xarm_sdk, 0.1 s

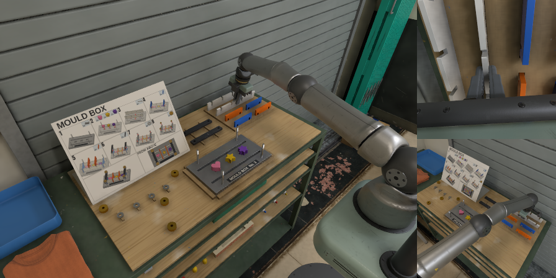R 803 -159 56, 19 0 -98, -98 -1 -19, 7. Camera -15 710 807, 59 -49 -64, -64 -76 0
arm.set_servo_cartesian([802.6, -159.1, 55.8, -168.9, 0.1, -89.2])
arm.set_gripper_position(56)

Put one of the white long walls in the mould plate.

arm.set_servo_cartesian([806.1, -159.5, 65.8, -168.2, 0.0, -89.1])
arm.set_gripper_position(3)
